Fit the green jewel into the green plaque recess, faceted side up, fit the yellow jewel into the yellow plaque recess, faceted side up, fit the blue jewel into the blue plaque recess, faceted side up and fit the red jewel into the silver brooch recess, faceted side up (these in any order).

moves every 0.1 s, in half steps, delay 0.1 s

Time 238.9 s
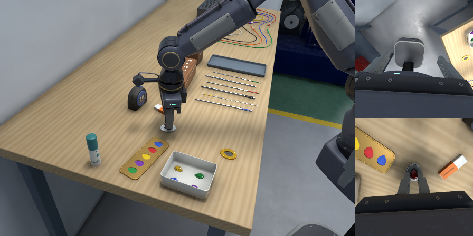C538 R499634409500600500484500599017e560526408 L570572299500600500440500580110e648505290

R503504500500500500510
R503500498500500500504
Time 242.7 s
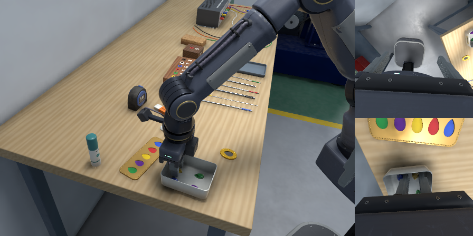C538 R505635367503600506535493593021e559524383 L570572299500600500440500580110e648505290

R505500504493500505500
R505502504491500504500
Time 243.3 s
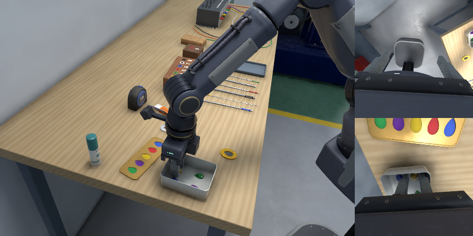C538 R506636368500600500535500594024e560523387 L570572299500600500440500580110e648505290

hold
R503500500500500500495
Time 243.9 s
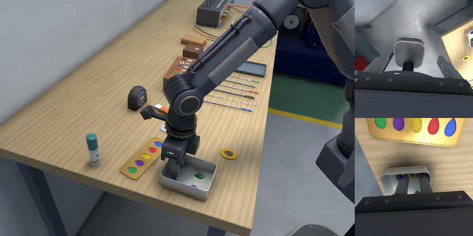C538 R506636368500600500536500593019e560523387 L570572299500600500440500580110e647505290

hold
hold
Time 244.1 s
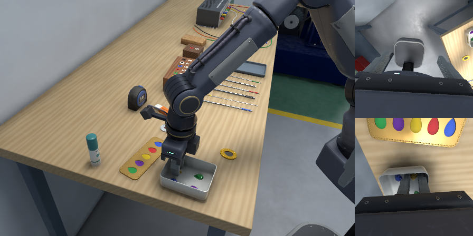C538 R506636368500600500536500593017e560523387 L570572299500600500440500580110e647505290

hold
R502492499500500500495
R502482499
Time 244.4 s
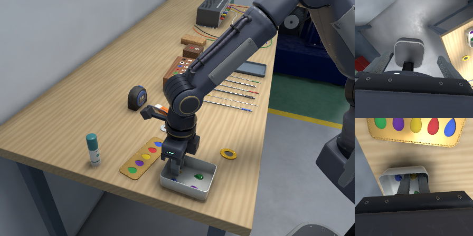C538 R506635368500600500536500593017e560523387 L570572299500600500440500580110e647505290

R500460500500494500500
R500444503500482500500
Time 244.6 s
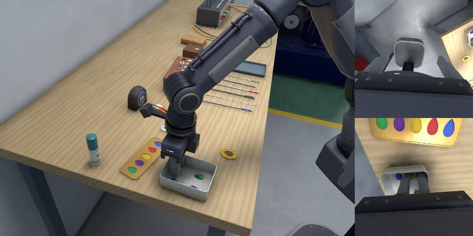C538 R505632368500600500534500594017e561522388 L570572299500600500440500580110e648505290

R493440505500458500500
R489452508500434500500
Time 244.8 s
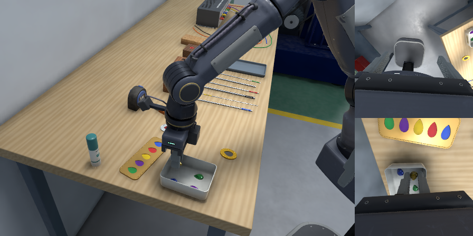C538 R505626368500600500521500598017e564519390 L570572299500600500440500580110e648505290

R482470510500416500500
R481488511500408500500
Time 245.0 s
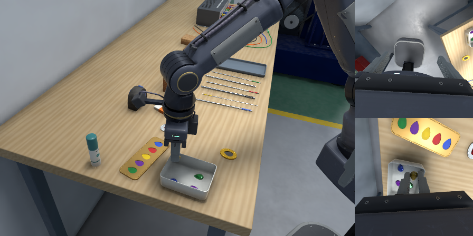C538 R503622369500600500491500600017e564519392 L570572299500600500440500580110e648505290

R481498511500404500500
R481498511501406502500
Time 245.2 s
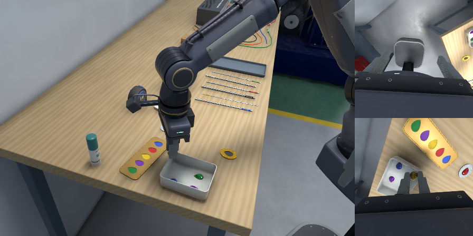C538 R500622370501600500457501590017e562521395 L570572299500600500440500580110e648505290

R481498511501406502500
R481498511500404500500
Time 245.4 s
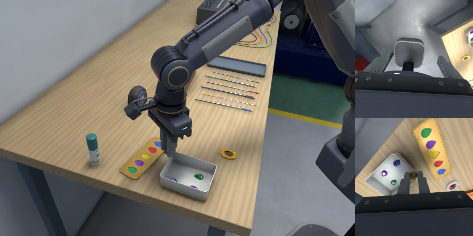C538 R498622371500600500429500571017e561523397 L570572299500600500440500580110e648505290

R482498513500404500500
R482498513498404501500
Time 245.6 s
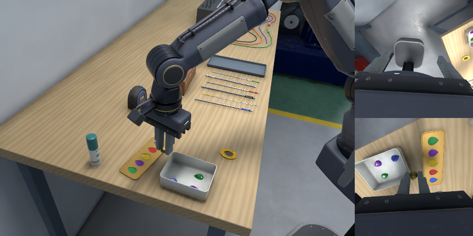C538 R496622373500600500409500542017e559525399 L570572299500600500440500580110e648505290

R481498511500404500500
R481498511501406502500
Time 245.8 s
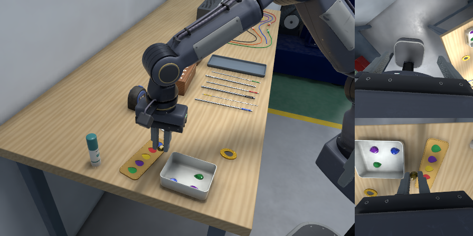C538 R493622374500600500400500507017e558527401 L570572299500600500440500580110e648505290

R481498511501406502500
R481498511500404500500
